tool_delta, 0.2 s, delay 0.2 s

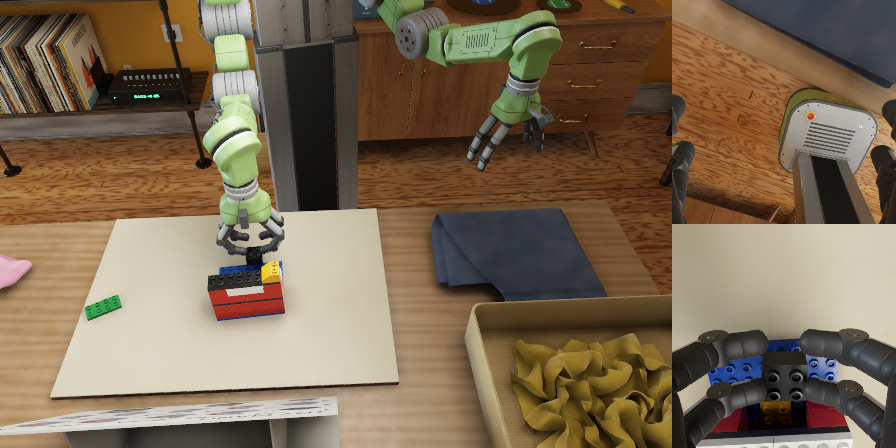R -182 763 706, 1 100 0, 100 -1 8, 18, tips 19 -17 131, 18 17 131, -18 20 132, -18 -20 132. L 344 681 894, -1 100 0, -91 0 -42, 126, tips 18 74 147, 18 -74 147, -18 -74 147, -18 74 147. Base. Camera 824, -2 71 71, 100 2 0

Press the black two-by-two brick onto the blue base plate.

R494486514501500496499t500500499i500500499m500486492r500513492 L500500500 B500500500
